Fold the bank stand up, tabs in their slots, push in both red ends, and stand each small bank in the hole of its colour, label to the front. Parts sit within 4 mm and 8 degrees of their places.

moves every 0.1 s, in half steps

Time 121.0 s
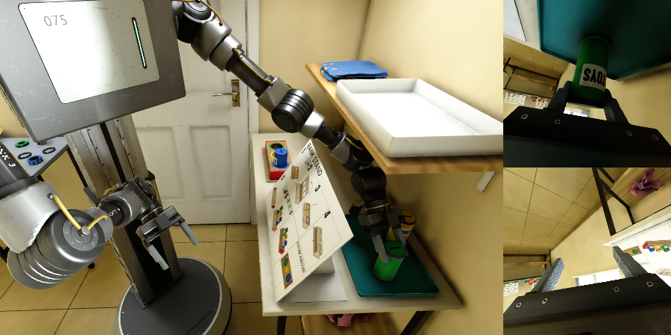C535 R451653363560564451564500577091e421587319 L596654360524568431594500533055e530577433

L498496499
L498476503498502499500
L498452509493504500500
L495438524481508499500
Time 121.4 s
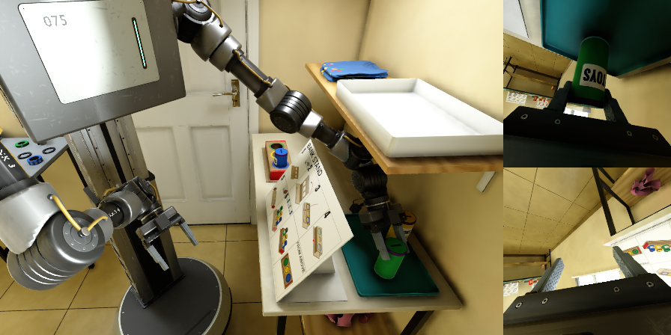C535 R451653363560564451564500577091e421587319 L596650360524567429595500532055e529580438

L493440540472512497500
L495454568471510496500
L499468592475502497500
L504482612482494497500
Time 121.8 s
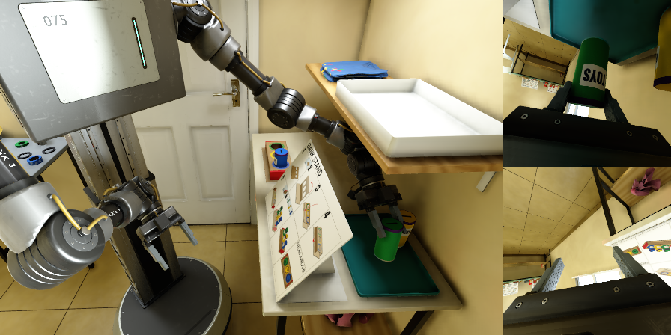C535 R451653363560564451564500577091e421587319 L595640372522553418596503527055e527583453

L507488622490490497500
L510492624492486497500
L512496626495484496500
L513500624497484498500
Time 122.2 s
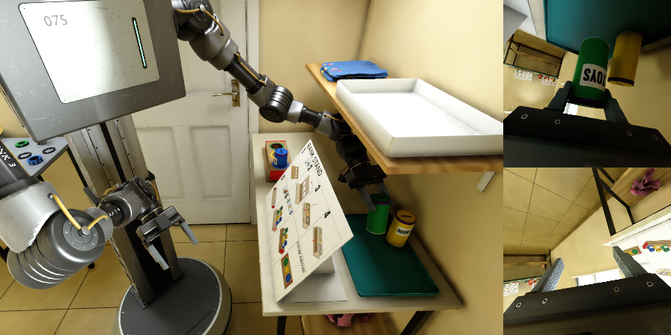C535 R451653363560564451564500577091e421587319 L597639396530548418593503535055e520586471

L513500627498482499500e465504571
L512500626498482499500
L509500626500480497500
L505498628501478498500
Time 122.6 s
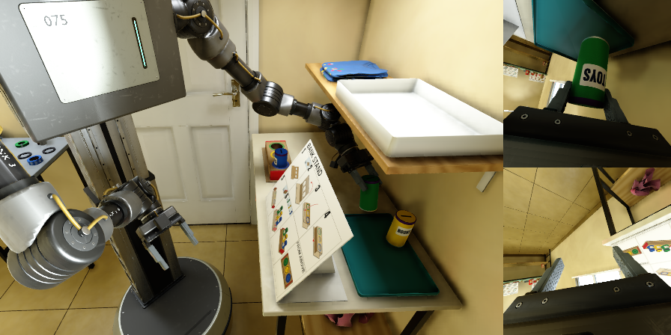C535 R451653363560564451564500577091e421587319 L599639421540547422588502547055e513587485

L498498628501476498500
L493496627503476500500
L486494627504474501500
L477490625503472502500
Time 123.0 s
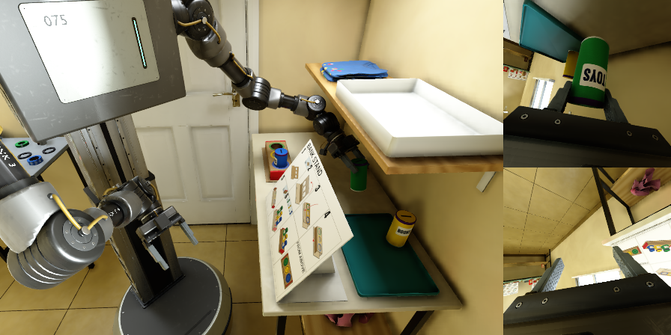C535 R451653363560564451564500577091e421587319 L598638446552549430580501560055e502586498

L468488621505470504500
L455486618506468505500
L445484611508466506500e399508542
L432480606508464509500e391508536
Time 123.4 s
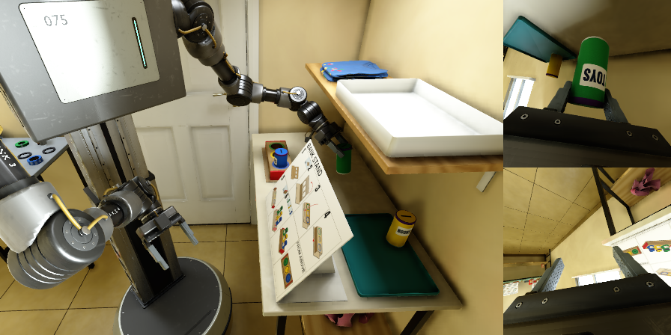C535 R451653363560564451564500577091e421587319 L590635469564554445565501576055e485587509

L425476599507464510500
L417478593506464512500
L411480591506462512500
L409484589506460512500
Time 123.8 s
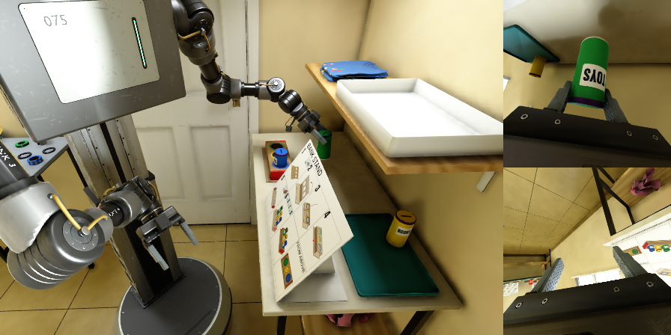C535 R451653363560564451564500577091e421587319 L574631488571561464545501590055e463586515

L407490588504458511500
L407498588503458510500
L407506588501458508500
L407516588502456507500
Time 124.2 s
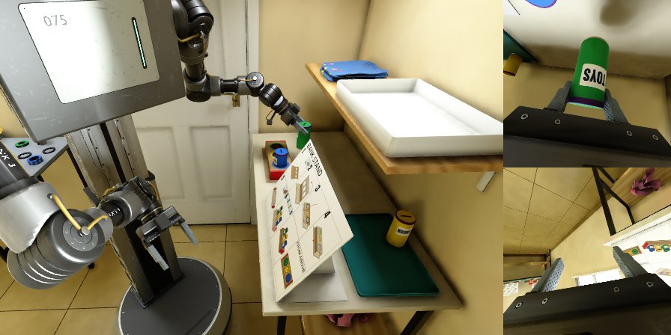C535 R451653363560564451564500577091e421587319 L556630505573567486518501598055e443585515

L409524587502456504500
L407534585502454501500
L411540581500456500500
L428542564500464500500
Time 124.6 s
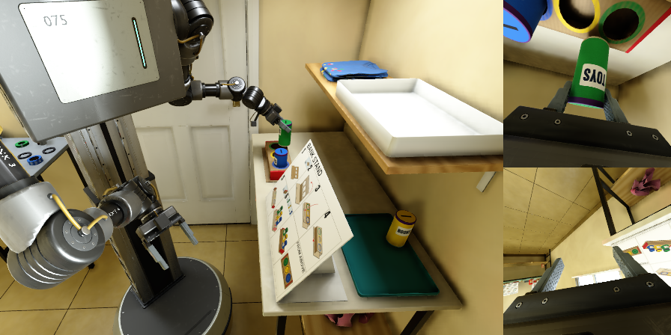C535 R451653363560564451564500577091e421587319 L539636522573568509488500599055e425586506

L450538545502476501500
L476524522503488500500
hold
L500502500500498500500
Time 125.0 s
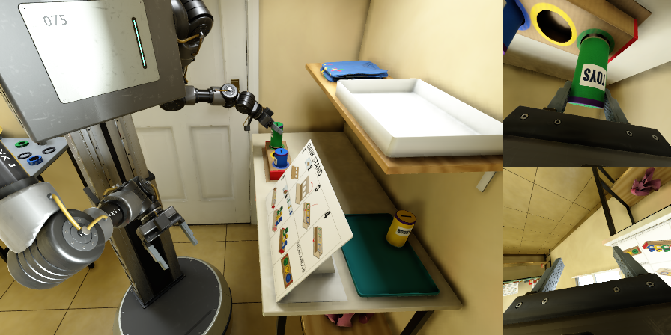C535 R451653363560564451564500577091e421587319 L532641528571568518477499597055e421588500

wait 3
L500500500
hold
hold
L502502501
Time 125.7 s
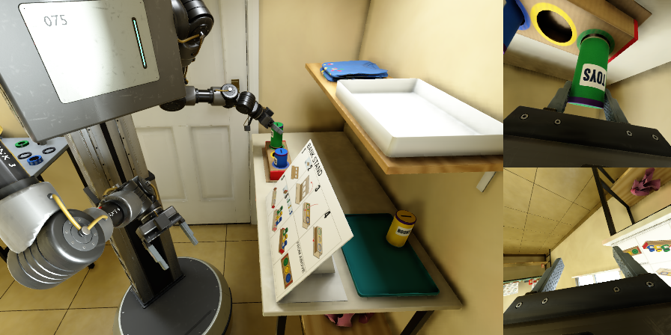C535 R451653363560564451564500577091e421587319 L532641528571568518476500597055e421588500

L504508501500502497500
L504516501
L500522500
L498516499
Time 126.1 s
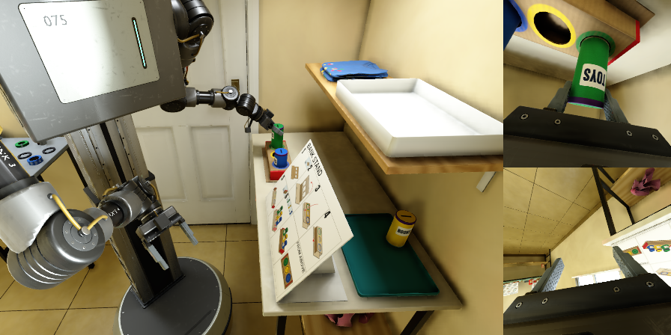C535 R451653363560564451564500577091e421587319 L533643528572567517477500597055e422589500

hold
L500500500
hold
hold
L500520500
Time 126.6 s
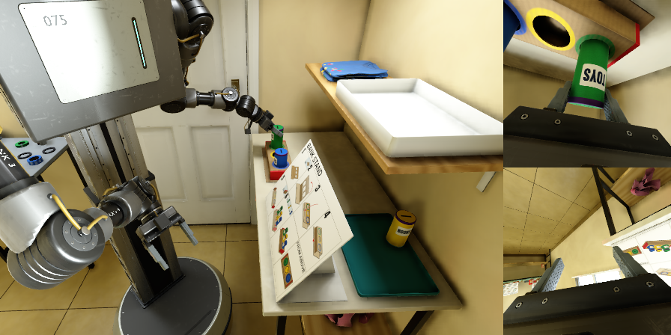C535 R451653363560564451564500577091e421587319 L533645528572567517477500597055e422589499

L500540500
L498548499
L500540500
L500524500
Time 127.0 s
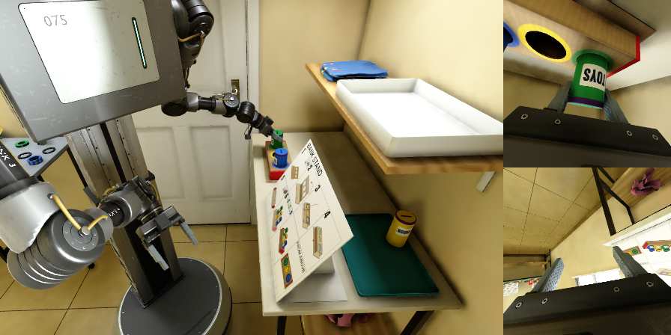C535 R451653363560564451564500577091e421587319 L533653528572567517477500597055e424592497

L500510500
hold
hold
L498502499500500500519
hold
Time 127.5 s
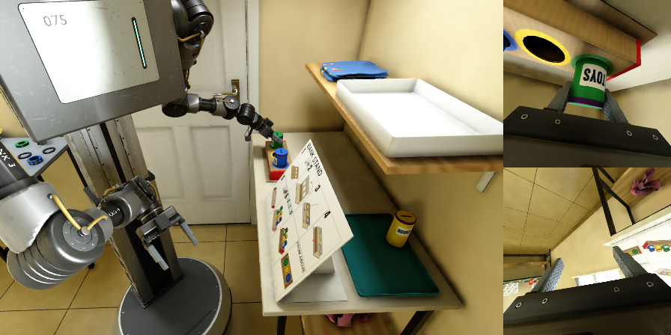C535 R451653363560564451564500577091e421587319 L533654528572567517477500597055e424592496

hold
L500500500
hold
hold
L487484498e486496495
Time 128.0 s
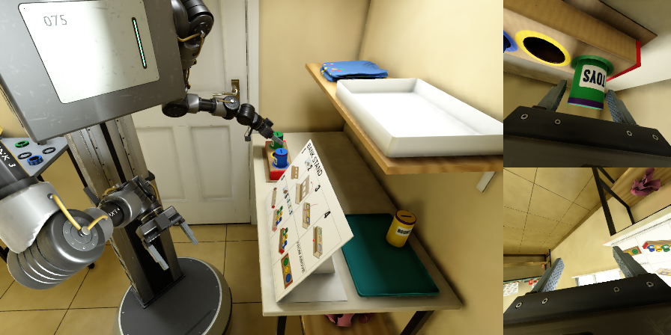C535 R451653363560564451564500577091e421587319 L532654528572567517477500597074e424592496

L463458493e459484492
L455440487
L467436481499502502500
L508446466498510503500
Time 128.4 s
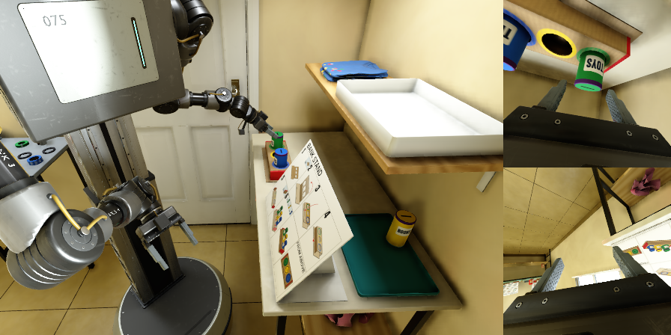C535 R451653363560564451564499577091e421587319 L526643525572568516478500597074e416588496

L555454449496520505500
L590464432496526505500
L602468426496528505500
L600474425496528505500
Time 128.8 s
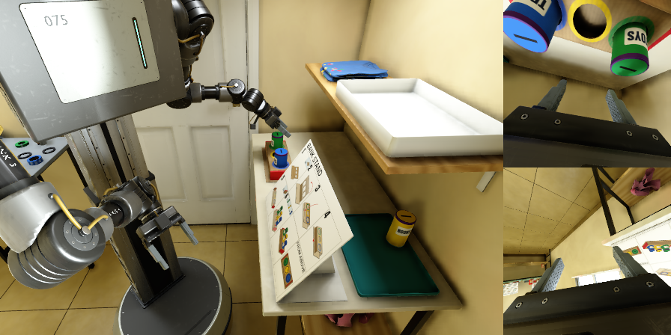C535 R451653363560564451564500577091e421587319 L542636513571570503494502600074e426587505

L598476421498528503500
L598484418497526500500
L597492415498524499500
L599498414498522496500
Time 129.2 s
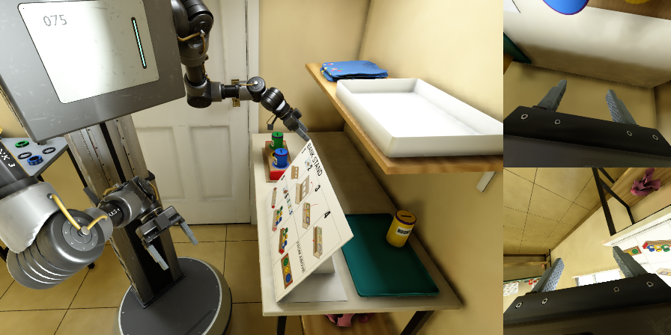C535 R451653363560564451564500577091e421587319 L561633497570570490511503599074e447589511

L596500414499522494500
L594504413500520493500
L593506412502520491500
L591510411499520492500
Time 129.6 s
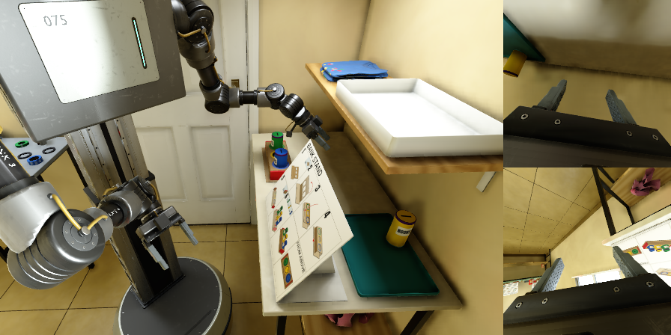C535 R451653363560564451564500577091e421587319 L580635480572567480525502597074e465593506

L589512409498522493500
L587514410498522493500
L587516405495524494500
L581520403494528495500
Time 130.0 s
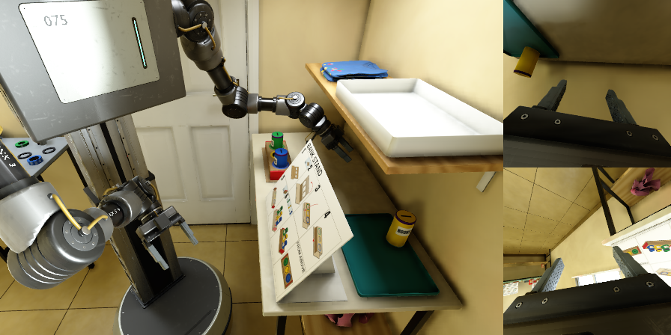C535 R451653363560564451564500577091e421587319 L597638462570563467540503592074e483595498

L578522401494530495500
L572526399494532498500
L566528394493532502500
L555526392496530505500
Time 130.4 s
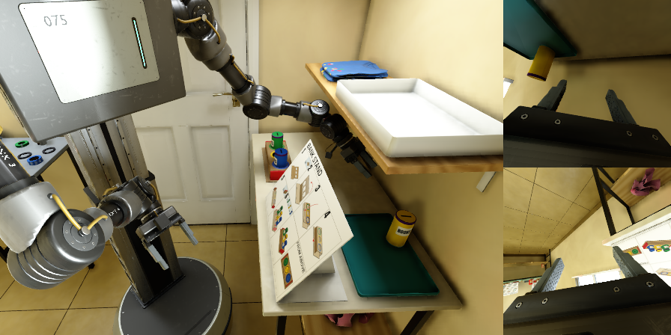C535 R451653363560564451564500577091e421587319 L611643442562561451558507581074e505591488

L540520388500524507500
L523512385504512511500
L503502385510500513500
L484494387517490515500
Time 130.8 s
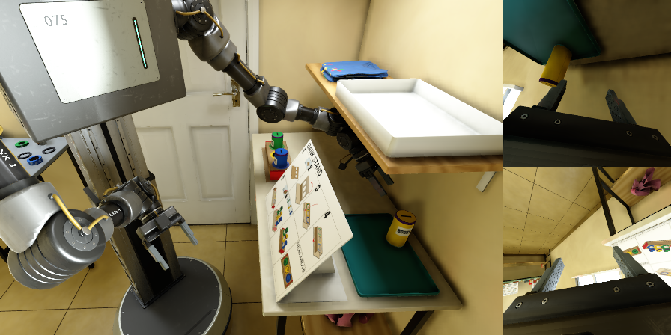C535 R451653363560564451564500577091e421587319 L615645420554567449563508577074e518588473

L469488390523480517500e484530424
L469488397523474517500
L476498408521476515500
L488502432514482511500
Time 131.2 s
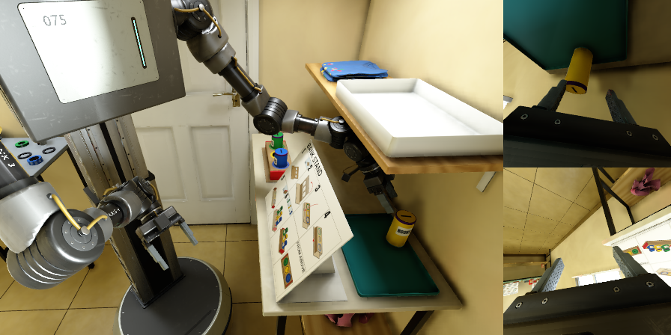C535 R451653363560564451564500577091e421587319 L610644401553579468550502587074e516592458

L496504465508492506500
L499502492
hold
hold
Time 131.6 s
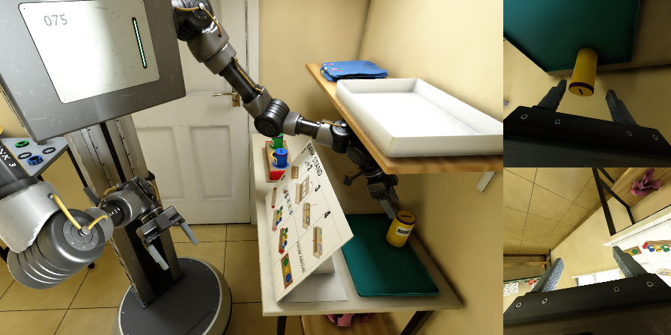C535 R451653363560564451564500577091e421587319 L610644398552580471548501588074e517592454

hold
hold
L500500500
hold
